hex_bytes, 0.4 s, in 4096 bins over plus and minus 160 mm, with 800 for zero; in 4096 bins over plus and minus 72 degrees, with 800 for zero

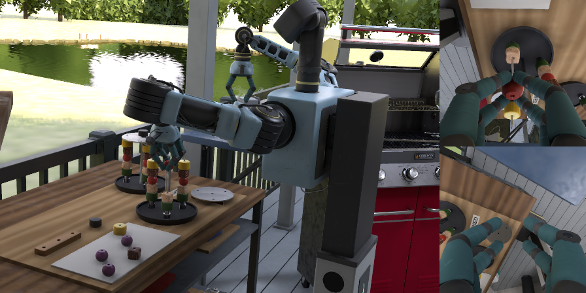R 92 300 1993, 0 100 0, 100 0 -2, 27, tips 19 -22 131, 19 22 131, -19 22 131, -19 -22 131. L -125 445 1572, 11 97 23, -91 0 42, 0, tips 19 7 130, 19 -9 130, -19 -11 131, -19 9 131. Base. Camera 639, 1 24 97, 100 -6 0

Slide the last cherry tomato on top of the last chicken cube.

7FC7FD7FF800800800C168008008008008008008008008008008008008D67FCA798037B37FFEF38048608148007B58168007A6818800866816800800800
